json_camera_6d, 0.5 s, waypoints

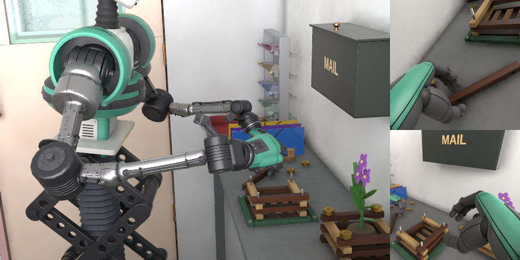R 156 73 1202, 15 47 87, 84 -52 13, 32, tips 15 23 125, 24 71 126, 6 70 125, -10 40 66, -22 39 59. L 223 130 1666, -3 99 12, -81 -10 58, 33, tips 15 -23 124, 24 -71 125, 7 -71 125, -10 -40 66, -22 -39 59. Base. Camera 641, -4 -96 -29
{"right": {"position": [0.156, 0.073, 1.202], "rotation": [-0.518, -0.713, 0.473, 0.841, -0.524, 0.131], "gripper": 0.032, "thumb": [0.015, 0.023, 0.125], "index": [0.024, 0.071, 0.126], "middle": [0.006, 0.070, 0.125], "ring": [-0.010, 0.040, 0.066], "little": [-0.022, 0.039, 0.059]}, "left": {"position": [0.223, 0.130, 1.666], "rotation": [-0.583, 0.084, -0.808, -0.812, -0.095, 0.576], "gripper": 0.033, "thumb": [0.015, -0.023, 0.124], "index": [0.024, -0.071, 0.125], "middle": [0.007, -0.071, 0.125], "ring": [-0.010, -0.040, 0.066], "little": [-0.022, -0.039, 0.059]}, "base": [0.000, 0.000, 0.000]}

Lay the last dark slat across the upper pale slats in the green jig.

{"right": {"position": [0.156, 0.073, 1.202], "rotation": [-0.518, -0.713, 0.473, 0.841, -0.524, 0.131], "gripper": 0.033, "thumb": [0.015, 0.023, 0.125], "index": [0.024, 0.071, 0.126], "middle": [0.006, 0.070, 0.125], "ring": [-0.010, 0.040, 0.065], "little": [-0.021, 0.039, 0.059]}, "left": {"position": [0.187, 0.140, 1.622], "rotation": [-0.553, 0.269, -0.789, -0.832, -0.117, 0.543], "gripper": 0.033, "thumb": [0.015, -0.023, 0.124], "index": [0.024, -0.071, 0.125], "middle": [0.007, -0.071, 0.125], "ring": [-0.010, -0.041, 0.065], "little": [-0.022, -0.039, 0.059]}, "base": [0.000, 0.000, 0.000]}
